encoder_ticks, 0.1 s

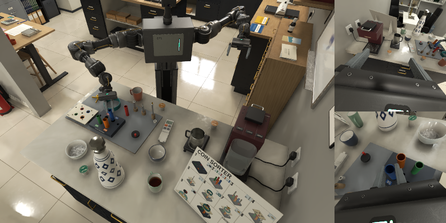R joints 83 76 -92 123 -39 -34 -67, 560 -406 134, 76 9 -64, 12 -99 0, 25. L joints 80 128 -61 144 -24 16 -79, 338 432 362, 84 -41 -36, -46 -88 -8, 110. Torso joints 803. Base. Camera 1453 -108 1090, -67 5 -74, 8 100 0
2988,2911,1006,3449,1608,1662,1287,25,2953,3505,1353,3684,1769,2230,1152,110,803,0,0,2048

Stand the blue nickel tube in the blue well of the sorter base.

2974,2913,1003,3448,1631,1656,1271,1,2953,3505,1353,3685,1769,2230,1152,110,803,0,0,2048
